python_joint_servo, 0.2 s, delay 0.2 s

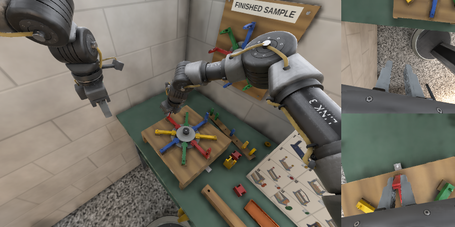R joints 100 0 -123 78 -44 3 -45, 628 10 136, 27 21 -94, 60 -80 0, 11. L joints 130 31 -113 120 -71 28 118, 451 214 336, 0 0 -100, -86 -51 0, 24. Torso joints 822. Base. Head 0 47. Camera 131 1 667, 68 0 -73, 0 -100 0
right.servo_j([1.753, -0.003, -2.154, 1.357, -0.774, 0.052, -0.780])
right.gripper.move(0.011)
left.servo_j([2.261, 0.533, -1.980, 2.093, -1.244, 0.489, 2.060])
left.gripper.move(0.024)
torso.move(0.822)
base.move(0.000, 0.000, 0.000)
head.move(-0.001, 0.822)

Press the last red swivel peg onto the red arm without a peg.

right.servo_j([1.749, -0.004, -2.154, 1.357, -0.772, 0.046, -0.779])
right.gripper.move(0.024)
left.servo_j([2.260, 0.532, -1.981, 2.092, -1.244, 0.489, 2.059])
